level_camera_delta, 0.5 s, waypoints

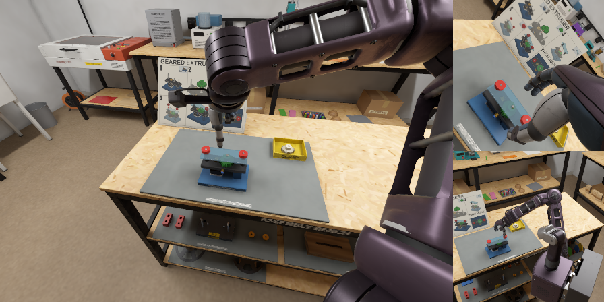R -19 247 339, 0 100 0, -13 0 99, 59, tips 13 4 104, 20 75 105, 5 75 105, -8 34 55, -18 33 50. Base. Head -24 42. Camera 492, 0 67 75, 100 0 0

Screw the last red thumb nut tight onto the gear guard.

done
